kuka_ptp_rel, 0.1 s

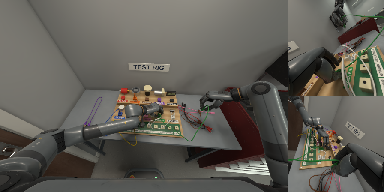R joints -4 45 22 119 89 -92 -30, 440 -344 190, -9 22 -97, 64 76 11, 3, tips 16 35 124, 24 56 125, 6 54 124, -14 43 56. L joints 33 38 -70 106 26 -18 26, 477 -104 56, 11 -44 -89, -45 77 -44, 19, tips 17 -28 124, 25 -64 125, 6 -64 124, -13 -41 66. Torso joints 751. Base. Head 0 49. Camera 128 0 644, 66 0 -75, 0 -100 0

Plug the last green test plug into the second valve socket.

R: GRIP(0.0)
L: GRIP(16.9)
